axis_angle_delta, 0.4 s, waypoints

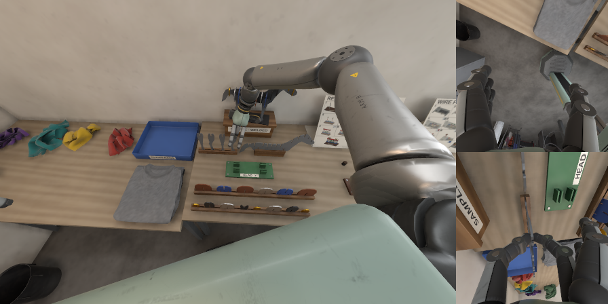R 644 -203 164, -4 27 -96, -95 29 12, 0, tips 0 -9 144, 23 83 143, 0 7 146, -23 83 143. L 340 446 460, 0 0 -100, 0 -100 0, 126, tips 0 76 145, 23 -74 147, 0 -74 147, -23 -74 147. Base. Head -16 53. Camera 126 -19 751, 57 -17 -80, -28 -96 0

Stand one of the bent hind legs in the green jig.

right position: -0.1 -0.1 0.6; thumb: 0.0 1.3 -0.7; index: 0.0 -0.4 0.2; middle: 0.0 -2.1 -1.1; ring: 0.0 -0.4 0.2
left position: 0.0 0.0 0.0
base: 0.0 0.0 0.0
head: 0.2 0.0
